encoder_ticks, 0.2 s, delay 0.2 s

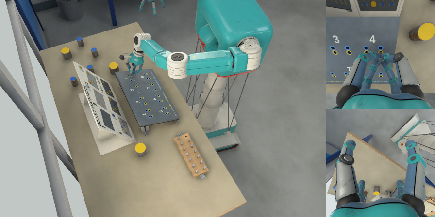R joints 57 101 -56 130 100 -81 -45, 322 -399 215, 0 0 -100, 0 100 0, 126, tips 0 -73 123, 72 0 123, 0 72 123, -72 0 123. L joints 89 14 -87 71 -108 75 44, 529 -17 122, 34 6 -94, 77 -58 24, 6, tips 0 11 122, 10 0 122, 0 -9 122, -9 0 122. Torso joints 512. Base. Camera 626 998 1303, -14 -52 -84, -97 26 0
2695,3192,1415,3525,3185,1128,1533,126,0,-73,123,72,0,123,0,72,123,-72,0,123,3064,2205,1064,2858,814,2905,2550,6,0,11,122,10,0,122,0,-9,122,-9,0,122,512,0,0,2048

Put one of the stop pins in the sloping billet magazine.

2695,3192,1415,3525,3185,1128,1533,126,0,-73,123,72,0,123,0,72,123,-72,0,123,3058,2201,1060,2847,809,2898,2545,0,0,-5,113,-13,3,106,1,11,109,12,3,108,512,0,0,2048
